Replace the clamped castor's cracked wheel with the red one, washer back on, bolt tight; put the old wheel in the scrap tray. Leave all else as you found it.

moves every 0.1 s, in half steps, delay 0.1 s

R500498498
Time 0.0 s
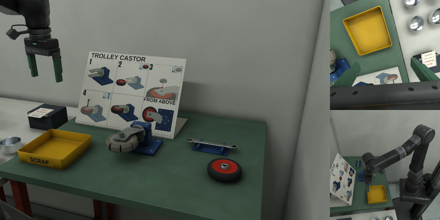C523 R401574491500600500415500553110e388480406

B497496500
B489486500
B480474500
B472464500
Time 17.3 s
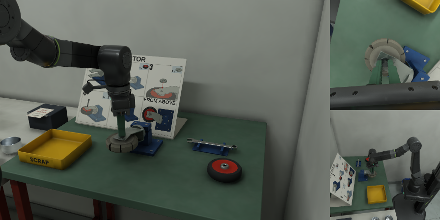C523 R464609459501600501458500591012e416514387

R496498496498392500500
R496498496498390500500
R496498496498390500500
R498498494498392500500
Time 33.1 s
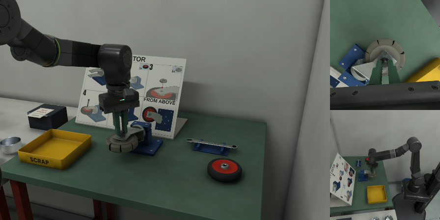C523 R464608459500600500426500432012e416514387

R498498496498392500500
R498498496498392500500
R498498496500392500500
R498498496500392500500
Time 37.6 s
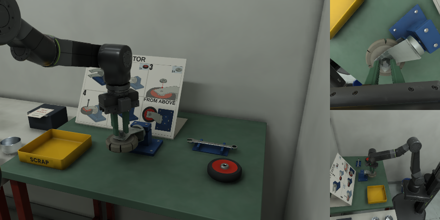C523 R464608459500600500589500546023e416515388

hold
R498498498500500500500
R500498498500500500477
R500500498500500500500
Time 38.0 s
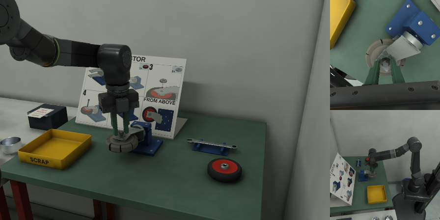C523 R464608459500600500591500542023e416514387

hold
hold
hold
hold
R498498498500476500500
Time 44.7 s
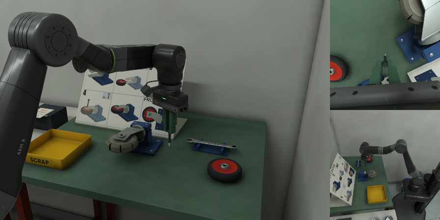C523 R502614464500600500431500573012e438528403

R498526500
R498518500
R498508498
hold
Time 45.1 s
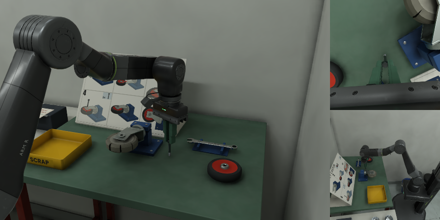C523 R501620464500600500431500573012e438529404

hold
hold
R500498498500500500518
hold
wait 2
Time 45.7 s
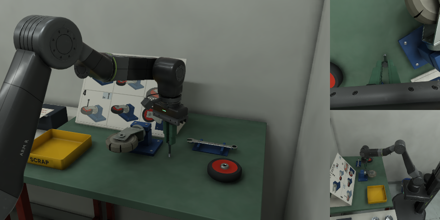C523 R502619464500600500431500573024e438529404

hold
hold
R498500500
hold
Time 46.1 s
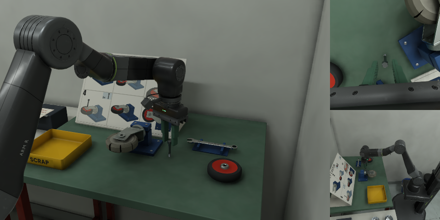C523 R502620464500600500431500573030e438529404

hold
hold
R498458498500502500500
R494422497502508500508
R483422491508526499500
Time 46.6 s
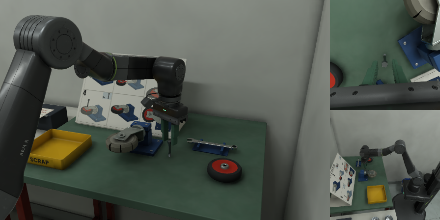C523 R501614464500600500432500574030e437527401

R473446486512546501520
R460468481518570504500
R448484478525590508513
R444492477527596514500
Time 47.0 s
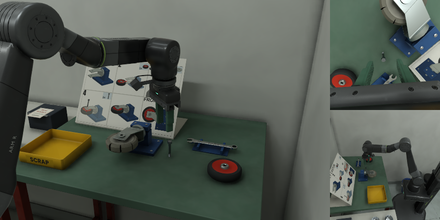C523 R495604461501599511468489594060e429518390

R446494476528594518512
R448496476526592524500
R446496476526590528512
R446496476527588532500
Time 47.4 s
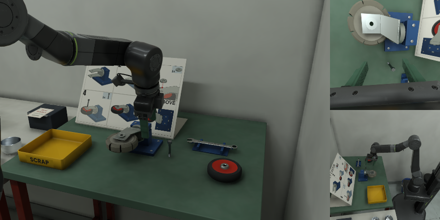C523 R483603456501595531540471587085e419511376

R446496474527586534511
R448496474527584538500
R448496478528580542509
R454502484523570540500
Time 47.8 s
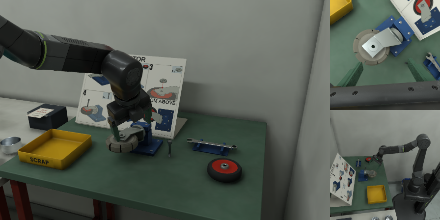C523 R471603451503587549590476537106e409508363

R463508491519556537503
R474518504516540527500
R483526513510526519500
R492532521505514510500
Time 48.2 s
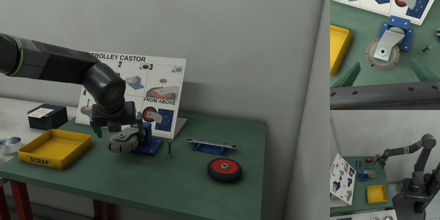C523 R464605451504580560600497498110e407507361

R498538526
R500536528
R500532524
R500528522
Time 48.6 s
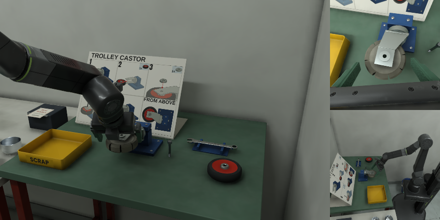C523 R464613456504580560600499494110e411509368

R500526520
R501516512
hold
hold
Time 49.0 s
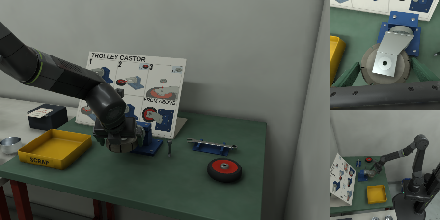C523 R464618460504580560600499494110e414510372

R500498498500500502460
R500498498500500502460
R498500498500500500460
hold
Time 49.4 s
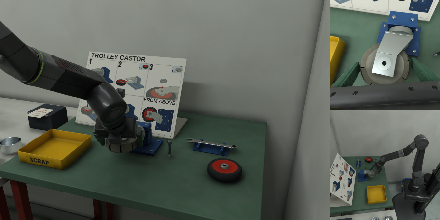C523 R464618460504580560600500494106e414510372

R498500500500500500460
R500500500500500500490
R500500500500500500490
R500500500500500500490
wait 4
R495498486
R487498469
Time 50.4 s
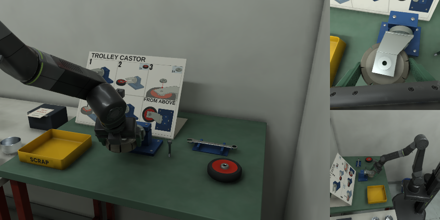C523 R464618459504580560600500494099e413509371

R482496447
R476496432
R474496426
R468494428500498500500
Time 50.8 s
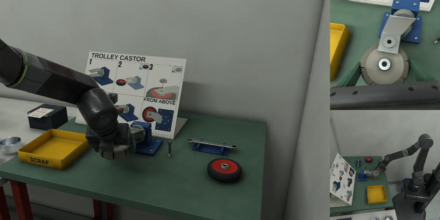C523 R459617446504579561600500494099e408507361

R448490448500494500500
R427484470498490500500
R423482496498488500500
R427484518500488500500
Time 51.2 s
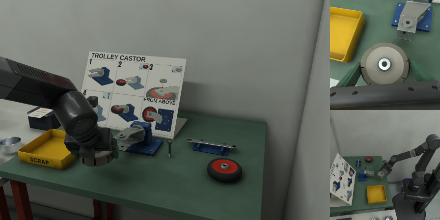C523 R445615438500580560600499500099e400506349

R425484542500486500500
R415482563500482502500
R403480588500478502500
R394478607502476502500
